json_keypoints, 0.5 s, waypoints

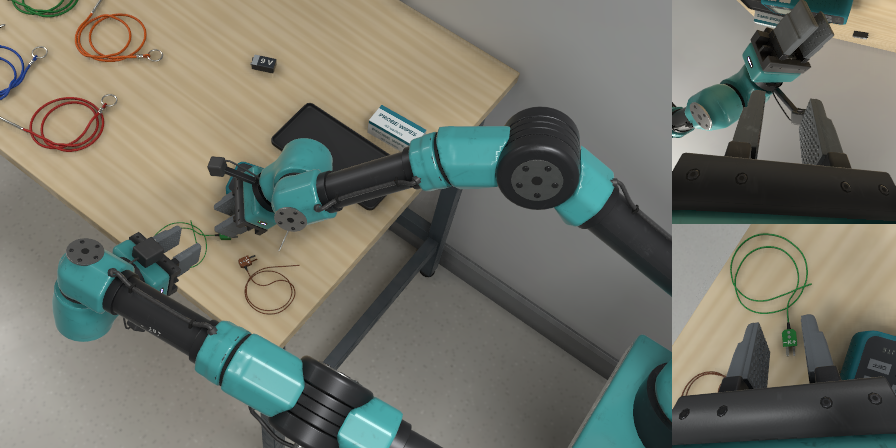R 828 63 62, 52 44 -73, 66 -76 0, 32. L 814 181 149, -12 -94 -32, 99 -12 -3, 34. Camera 278 622 1400, 26 -43 -87, -81 -58 5
{"right": {"points": [765.5, 9.9, 149.6, 810.4, 82.9, 61.6, 844.7, 43.4, 61.8]}, "left": {"points": [828.9, 293.8, 187.3, 841.3, 177.6, 148.6, 787.4, 184.0, 150.2]}}

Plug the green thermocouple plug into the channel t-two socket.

{"right": {"points": [767.4, 10.8, 110.5, 812.3, 83.8, 22.5, 846.6, 44.3, 22.8]}, "left": {"points": [828.8, 293.7, 187.4, 841.3, 177.6, 148.7, 787.3, 184.0, 150.3]}}
